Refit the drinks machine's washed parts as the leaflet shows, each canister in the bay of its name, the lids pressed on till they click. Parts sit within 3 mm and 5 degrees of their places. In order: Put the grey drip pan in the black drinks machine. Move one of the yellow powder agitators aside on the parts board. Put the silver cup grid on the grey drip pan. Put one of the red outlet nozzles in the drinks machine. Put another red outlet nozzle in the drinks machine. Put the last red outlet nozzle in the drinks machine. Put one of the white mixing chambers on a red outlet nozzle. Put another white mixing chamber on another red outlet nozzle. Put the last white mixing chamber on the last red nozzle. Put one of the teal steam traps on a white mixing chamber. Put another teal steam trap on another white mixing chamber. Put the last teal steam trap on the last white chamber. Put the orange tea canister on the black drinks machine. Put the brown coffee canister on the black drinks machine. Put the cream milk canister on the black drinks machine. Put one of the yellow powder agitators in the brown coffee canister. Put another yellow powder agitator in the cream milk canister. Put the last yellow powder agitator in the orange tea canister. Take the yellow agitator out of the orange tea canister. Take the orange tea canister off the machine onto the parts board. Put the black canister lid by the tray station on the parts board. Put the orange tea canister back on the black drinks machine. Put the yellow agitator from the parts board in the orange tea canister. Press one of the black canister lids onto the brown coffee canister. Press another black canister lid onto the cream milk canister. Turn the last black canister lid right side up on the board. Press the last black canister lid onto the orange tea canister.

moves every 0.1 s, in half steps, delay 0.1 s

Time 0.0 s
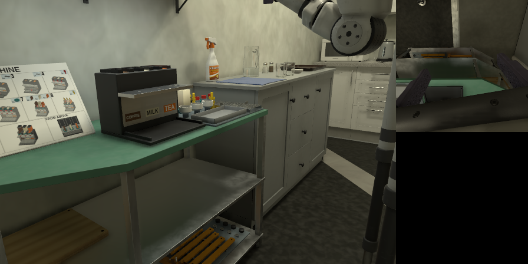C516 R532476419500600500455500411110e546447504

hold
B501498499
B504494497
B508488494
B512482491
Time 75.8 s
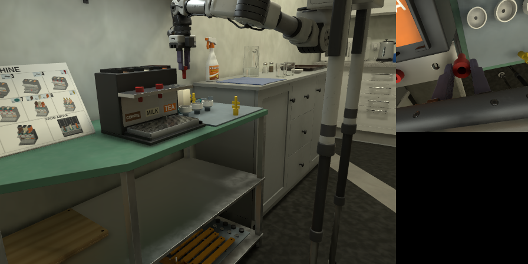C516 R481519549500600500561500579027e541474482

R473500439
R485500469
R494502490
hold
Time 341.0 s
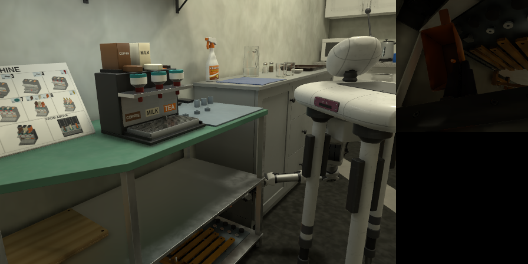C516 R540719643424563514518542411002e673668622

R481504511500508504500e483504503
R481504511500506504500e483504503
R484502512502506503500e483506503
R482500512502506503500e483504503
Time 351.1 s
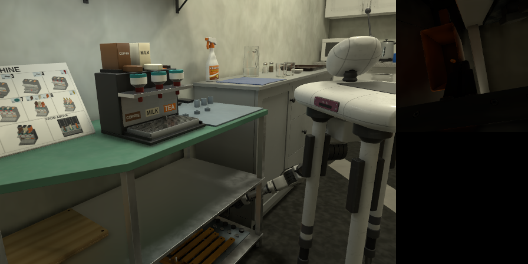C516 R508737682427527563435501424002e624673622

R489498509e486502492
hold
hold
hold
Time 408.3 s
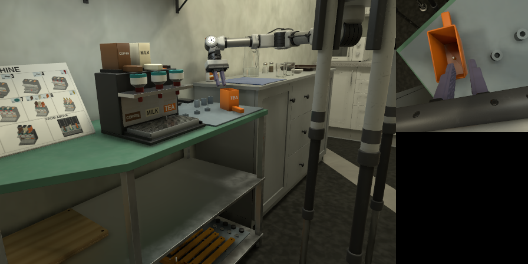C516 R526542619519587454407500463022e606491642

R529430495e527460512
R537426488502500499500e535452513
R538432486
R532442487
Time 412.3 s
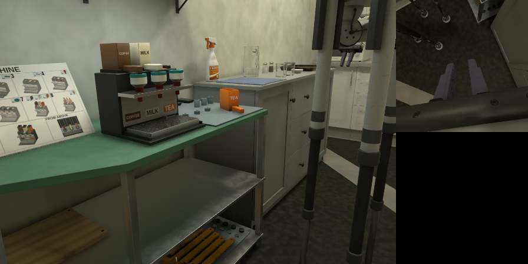C516 R691527646466590473439500579022e732482574

hold
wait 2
R498500501
R494496506503500501500
R491492512505498504500
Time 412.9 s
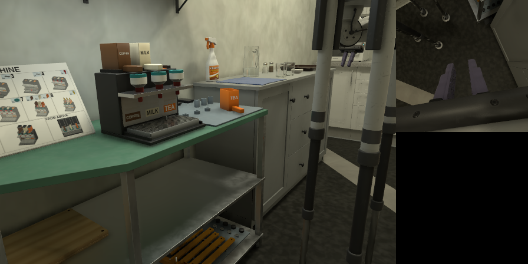C516 R691527646466590473439500579022e732482574

R486488519508496507500e500520512
R481484527511496508500e499526514
R475480530515494510500e498528517
R471476534516494512500e497534523
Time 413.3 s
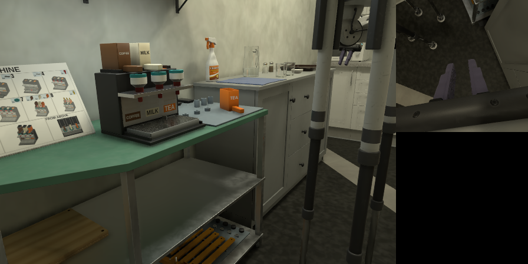C516 R688525650463590477437494578022e732485576

R469470538518494515500e496534525
R466466542521492518500e492542527
R465458545524492519500e490548531
R463454544526494522500e488550532
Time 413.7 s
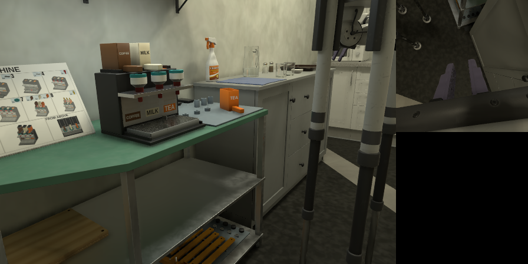C516 R682519658455588487435477572022e731492581

R464454543525494525500e485560534
R467446544527494528500e481558536
R471444542528496530500e477562536
R478444538530498534500e471572534
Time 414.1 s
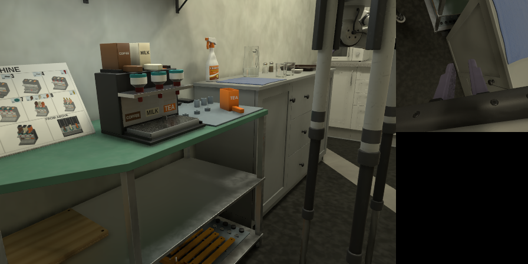C516 R674507668438579502438450561022e727507590

R487444537529498536500e465576536
R495448532529500539500e460578534
R505454529527502540500e454580533
R515462526524506544500e447584528
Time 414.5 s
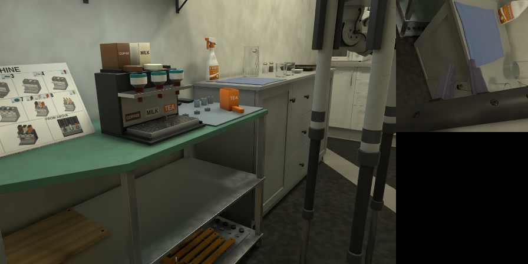C516 R671496676420558516455424547022e719523597

R525474525523508545500e442584523
R538490522521510546500e436586517
R547510519517512548500e431586511
R554530515514516549500e424586504
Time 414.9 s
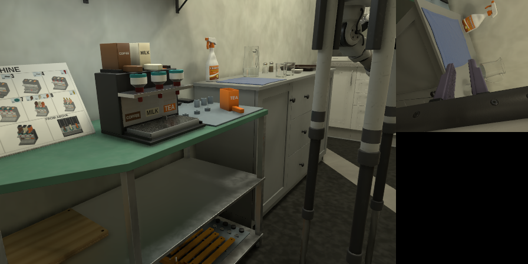C516 R677491680408526528485408535022e706540601

R561552511509518550500e419586495
R565574505504520548500e417584487
R566598500500524548500e414578477
R568616494498528545500e415572467
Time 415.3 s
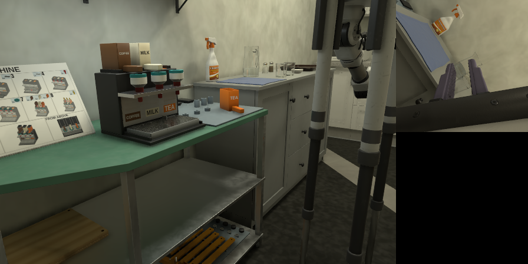C516 R690504682409491541523407529022e689557599

R572628489496534539500e422562463
R579636486495540532500e430554461
R583640481492546527500e436544460
R582642475487546518500e445536462
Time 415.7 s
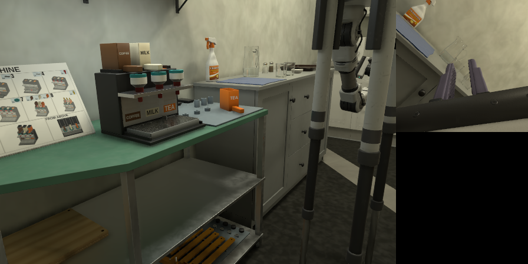C516 R706531680429469563554418521022e673569590

R576634476481544511500e454526471
R569622480475542505500e462518482
R563610481472538500500e469510490
R561606477469534499500e473508497
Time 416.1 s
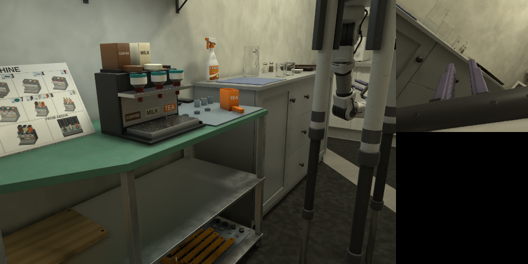C516 R721558675454475586565425513022e665573586

R556608473468532500500e476506498
R551608472465530499500e475506500
R541596475463526500500e477502508
R530578488464522502500e476498523
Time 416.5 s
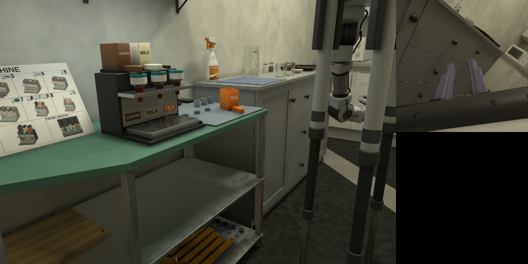C516 R732581670475497597568428516022e660574587

R516562505463518504500e474492535
R505556513464516509500e472488543
R496554514463514512500e466486546
R487560505462514514500e463486544
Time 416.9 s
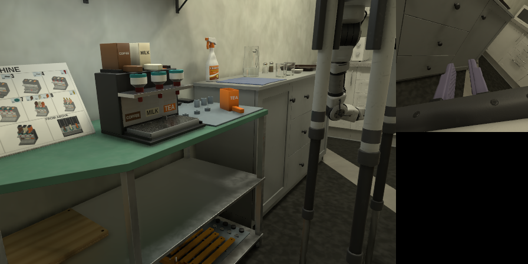C516 R735593671485518597572435523022e656573593

R477566499463514516500e456486541
R468568493464514518500e454484537
R460570486466512517500e453484531
R453574478467512519500e453486526
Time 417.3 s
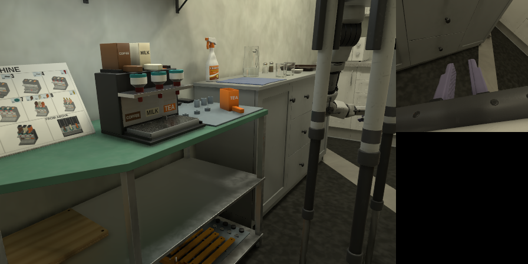C516 R729608670491544589583453531022e645569603

R446574473467510519500e453486522
R442570470467510519500e453486519
R440566467469508518500e456488515
R441562464470506517500e458490512
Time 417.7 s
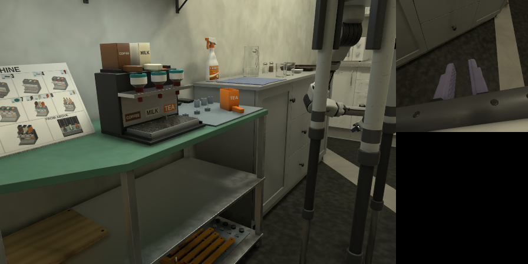C516 R717623665491562578590472533022e635566607

R440556463472504516500e461490508
R443548463474504515500e464490506
R446542466477504513500e468490504
R455536468481504511500e473492501
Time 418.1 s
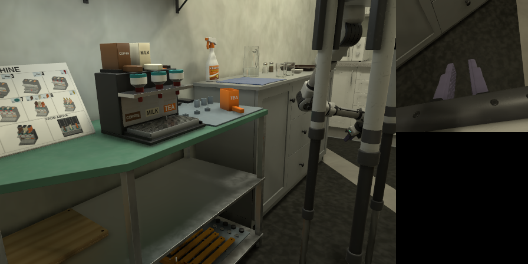C516 R706634658486574566593487534022e629564608

R461530471483502510500e478494501
R466524476486500508500e482496501
R473518481490500506500
R482512489492500502500
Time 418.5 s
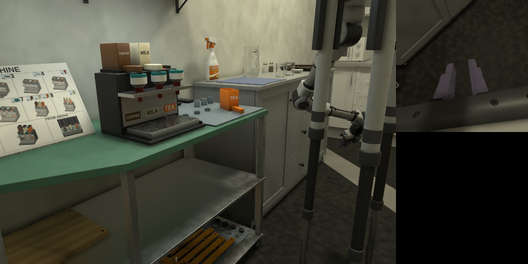C516 R697641651482581556594498533022e623563609

R492506493
R499502498498500501500
R500500500
hold
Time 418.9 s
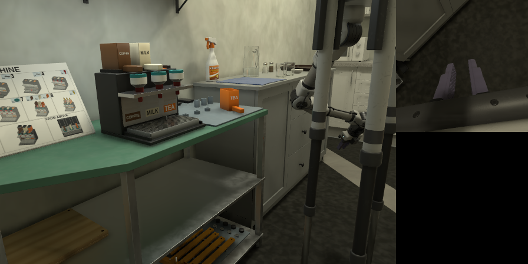C516 R695642650481582554594500533022e623563608

hold
B499499503
B496496512
B492490525
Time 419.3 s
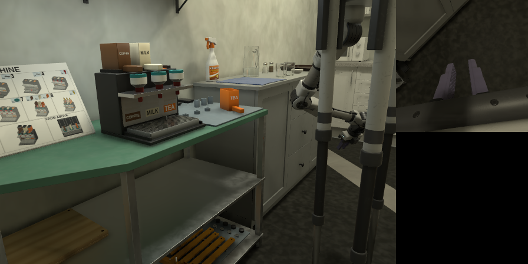C516 R694642650480582554594500534022e622563608

B488484539
B484479552
B481475562
B479472569
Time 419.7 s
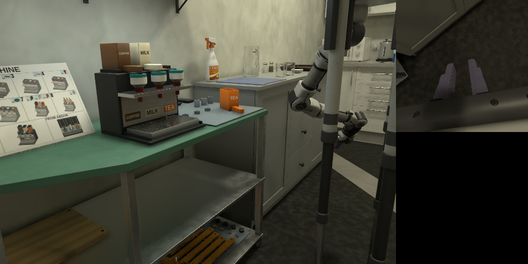C516 R682642650473582550588500547022e617563598

B478470573
B477470574
B478471571
B480473566
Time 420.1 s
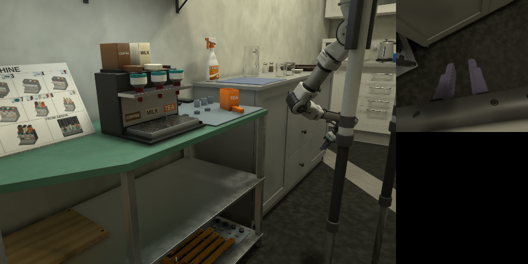C516 R664642646463582544576500565022e611563581

B483476558
B486481547
B489487534
B494493520
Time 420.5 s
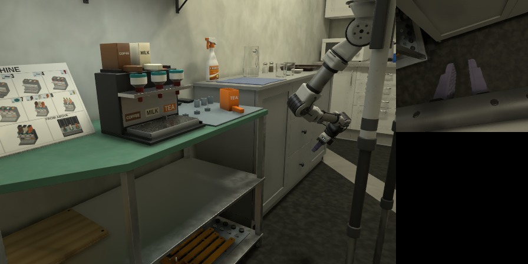C516 R653642642458582538567500574022e610563572

hold
hold
hold
hold
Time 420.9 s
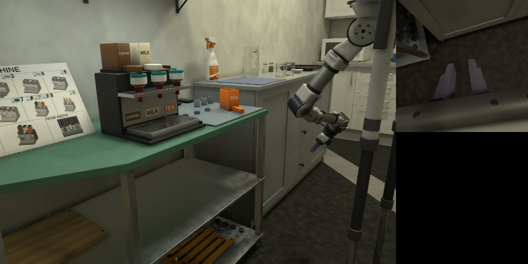C516 R651642641457582537565500576022e609563569

hold
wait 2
R500504500
R500512500e500512500
R500520500e500520500
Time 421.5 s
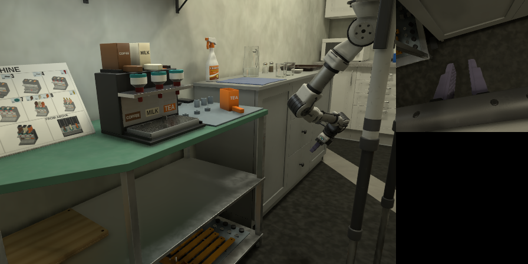C516 R651642641457582537565500576022e609563569

R500526500e498528501
R500530500e498532501
R500536500e500540500
R500542500e500542500
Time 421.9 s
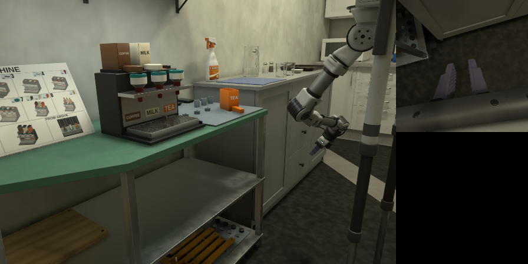C516 R651648641457582537565500576022e609570569

R500550500e502544499
R500556500e504546500
R500552500e503546501
R500546500e500544500
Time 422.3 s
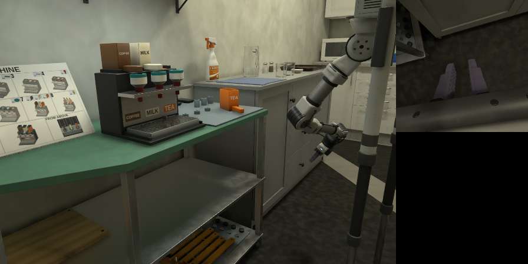C516 R651659641457582537565500576022e610580569

R500542500e500542500
R500538500e499542498
R500540500e500542500
R500542500e500542500
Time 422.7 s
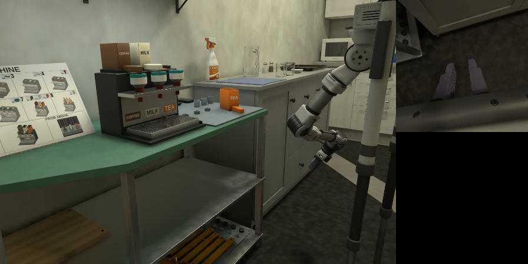C516 R651668641457582537565500576022e610589569

R500542500e500542500
R500542500e500542500
R500542500e500542500
R500540500e500542500
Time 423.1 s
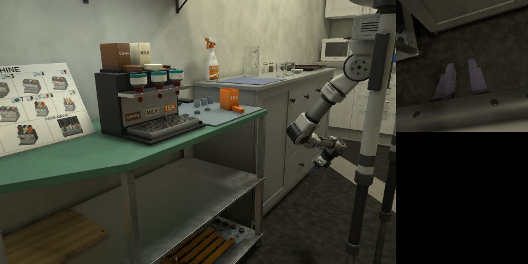C516 R651676641457582537565500576022e610595569

R500542500e500542500
R500544500e500542500
R500544500e500542500
R502540499e500542500
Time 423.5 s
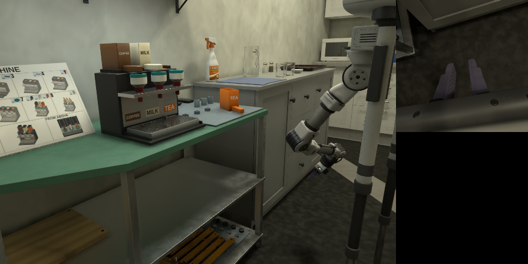C516 R651686641457582537565500576022e610606569

R500540500e500542500
R500540500e500542500
R500542500e500542500
R500540500e500542500
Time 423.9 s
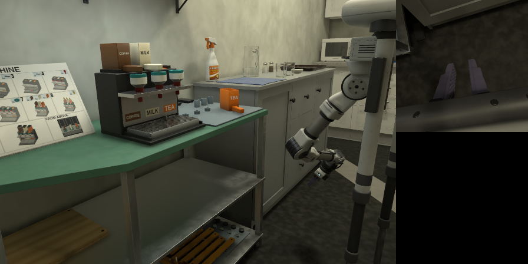C516 R651694641457582537565500576022e610615569

R500540500e500542500
R500544500e500542500
R500544500e501542502
R500542500e500542500
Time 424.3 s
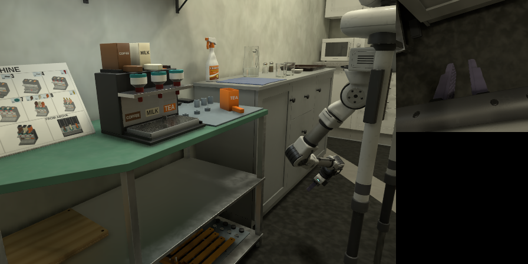C516 R651703641457582537565500576022e610624569

R500542500e500542500
R500542500e500542500
R500542500e500542500
R500540500e500542500
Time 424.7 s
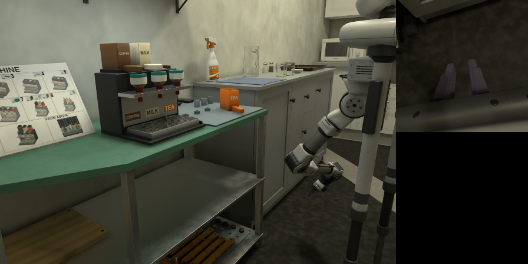C516 R651712641457582537565500576022e610633569

R500540500e500542500
R500540500e500542500
R500542500e500542500
R500542500e500542500
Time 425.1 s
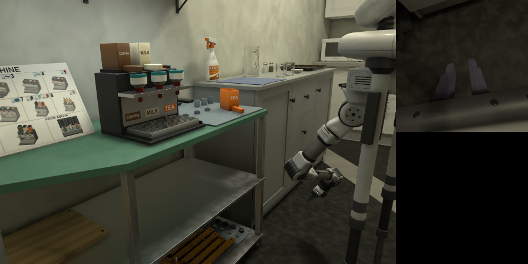C516 R651720641457582537565500576022e610639569

R500542500e500542500
R500542500e500542500
R500542500e500542500
R500544500e500542500
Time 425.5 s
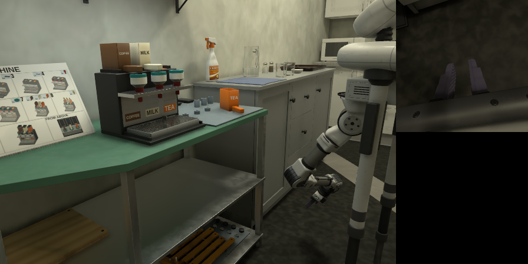C516 R651730641457582537565500576022e610650569

R500542500e500542500
R500540500e498542501
R500532500e496542500
R500526500e496536500
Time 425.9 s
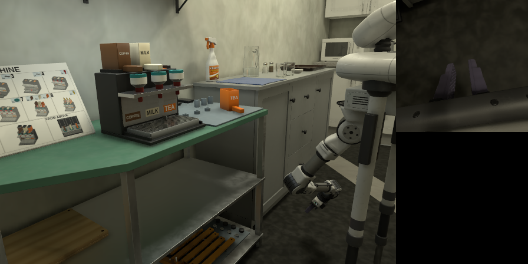C516 R651738641457582537565500576022e609659569

R498520501e498524501
R498514501e500512500
hold
hold
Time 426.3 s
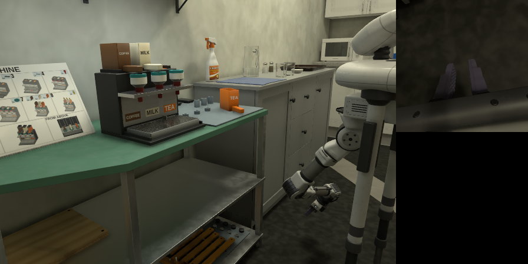C516 R651742641457582537565500576022e609663569

hold
R476504498502490503540
R448506497504482507540
R427508497504474511540
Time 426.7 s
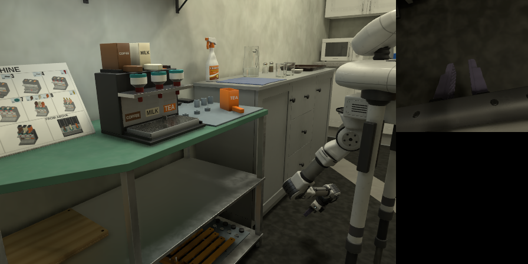C516 R646742640452581535560500580031e608663568

R419510495505472513540
R416510494505470513540
R415508495505470513527
R416508494504470511500
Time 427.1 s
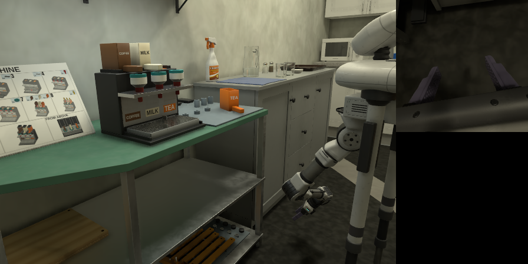C516 R629744639439574527542502591087e607663565

R417510491504470511500
R417510491505470513500
R420510492505470513500
R428508494506474510500
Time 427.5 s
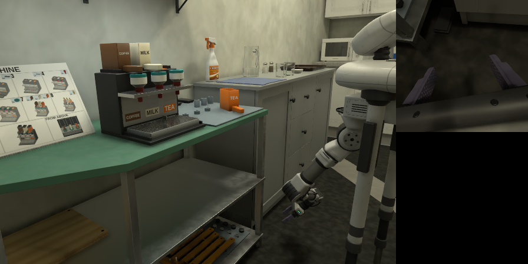C516 R613745637429568516524502597087e607663564

R442506496505478509500
R467502498
R490500499501496502500
hold
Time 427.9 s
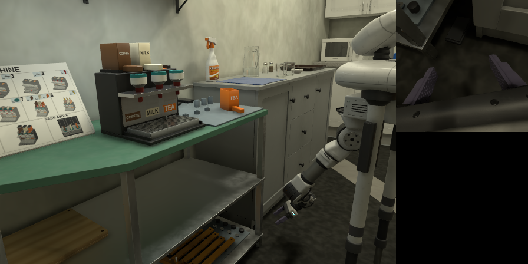C516 R603746636424565509511500599087e608664564

R500500500
R496504500498500501460
R481514499499498503460
R463526500500496504460
R452534500500494504460
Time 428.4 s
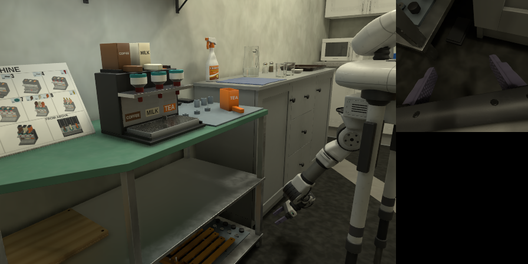C516 R601748636423564508510500599075e609664565

R448536497500494504460
R448536497500494504460
R446536498500494504460
R449532499500496504500
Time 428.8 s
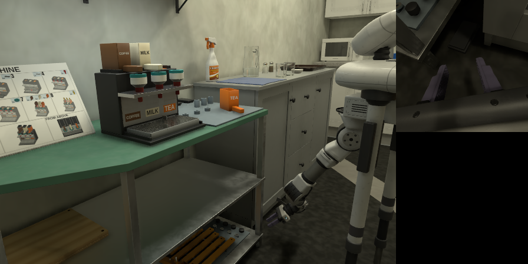C516 R590755636421561504506500600040e612664568

R453526499
R459522500501498502500
R462520501499498503500
R466518501499500503500
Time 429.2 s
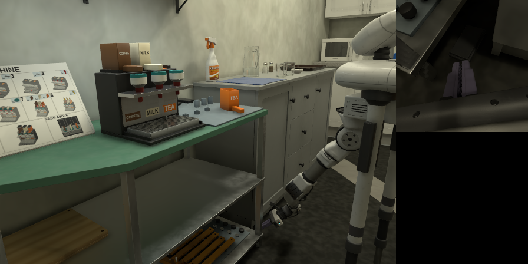C516 R580761636419559502503500600003e614664571

R468514500501500502500
R469512501501500502500
R471512502499500503500
R473512501499500503500
